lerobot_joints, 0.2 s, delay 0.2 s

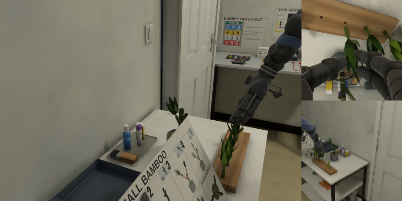R joints 37 130 -79 124 -18 7 25, 346 -786 193, 46 0 -89, 30 94 15, 13, tips 0 -20 176, 15 12 177, -15 19 178. Torso joints 686. Base. Camera 733 18 613, -8 -92 -39, -100 9 -1
{"j1.pos": 36.6, "j2.pos": 129.9, "j3.pos": -78.7, "j4.pos": 123.7, "j5.pos": -18.1, "j6.pos": 7.2, "j7.pos": 24.6, "grip.pos": 9, "thumb_x.pos": 0.0, "thumb_y.pos": -20.0, "thumb_z.pos": 175.5, "index_x.pos": 15.2, "index_y.pos": 11.8, "index_z.pos": 177.2, "middle_x.pos": -15.2, "middle_y.pos": 19.3, "middle_z.pos": 177.7, "t1.pos": 686.4, "forward.pos": 0.0, "left.pos": 0.0, "turn_left.pos": 0.0}

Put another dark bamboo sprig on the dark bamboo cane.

{"j1.pos": 38.9, "j2.pos": 131.8, "j3.pos": -79.3, "j4.pos": 119.4, "j5.pos": -14.1, "j6.pos": 17.3, "j7.pos": 16.4, "grip.pos": 0, "thumb_x.pos": 0.0, "thumb_y.pos": 8.2, "thumb_z.pos": 161.1, "index_x.pos": 15.2, "index_y.pos": -8.7, "index_z.pos": 166.7, "middle_x.pos": -15.2, "middle_y.pos": -5.7, "middle_z.pos": 167.5, "t1.pos": 686.3, "forward.pos": -0.1, "left.pos": 0.0, "turn_left.pos": 0.0}
